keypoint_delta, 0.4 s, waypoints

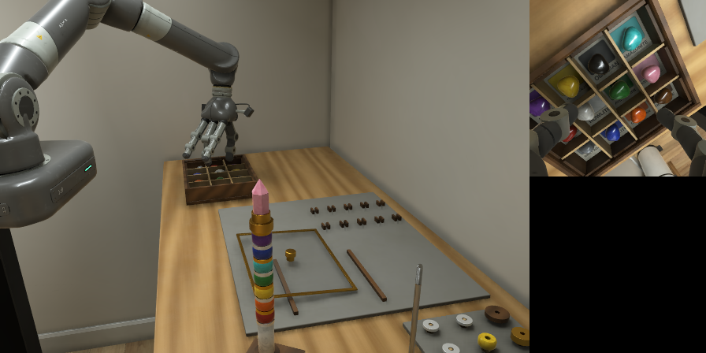R -149 390 1249, -9 98 -18, -42 -20 -88, 98, tips 0 -62 176, 30 123 159, 0 60 178, -30 125 156. Base. Camera 486, -1 35 94, 100 3 0

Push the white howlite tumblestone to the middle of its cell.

R468525502505501501491497499t500499500i500502498m500500500r500501500 B500500500
